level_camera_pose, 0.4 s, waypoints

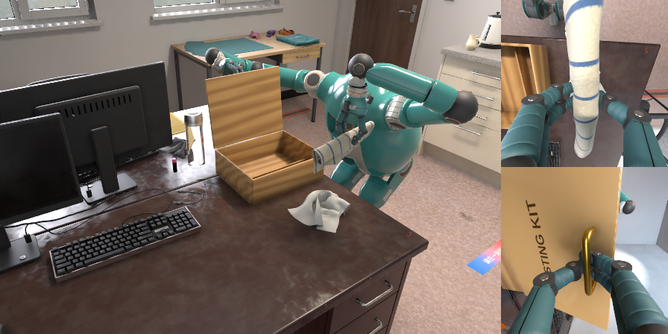R -30 475 1468, 54 21 -81, 12 -98 -17, 0, tips 0 -1 141, 12 0 144, -12 2 144. L 326 546 1117, -1 100 0, 55 1 -83, 23, tips 0 22 145, 12 -19 147, -12 -16 147. Base. Camera 810, 0 51 86, 100 -1 0
R492619617554521419512402483000t500500500i500500500m500500500 L581636529499600500555501417023t500500500i500500500m500500500 B500500500

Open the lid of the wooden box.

Rt500519488i500484491m500485492 L581636529499600500556500417008t500479492i500517494m500516494
